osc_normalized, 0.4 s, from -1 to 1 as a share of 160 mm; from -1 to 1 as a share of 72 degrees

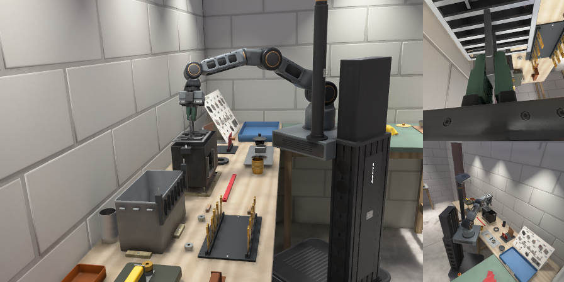R 207 619 306, -23 24 -94, -72 -69 0, 7. Base. Camera -1037 1393 594, 79 -55 -26, -58 -81 -4

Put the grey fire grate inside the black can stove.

[0.037, -0.026, -0.130, 0.006, 0.003, -0.004, 1.00, 0.000, 0.000, 0.000]
